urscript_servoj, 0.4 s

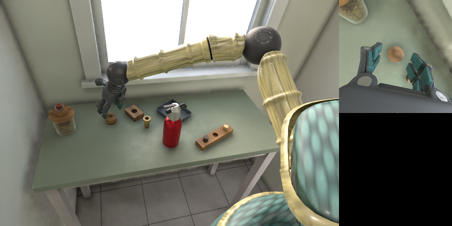R joints 124 13 58 92 108 54 47, 816 113 909, 32 14 -94, 41 -91 0, 73. Torso joints 464. Camera 76 260 1560, 63 -39 -67, -46 -88 8
servoj([2.1574, 0.2333, 1.0065, 1.6140, 1.8896, 0.9375, 0.8145])
rq_move(88)
set_torso([0.464])

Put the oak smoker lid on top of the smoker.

servoj([2.1233, 0.2207, 0.9889, 1.5958, 1.8656, 0.9107, 0.8178])
rq_move(97)
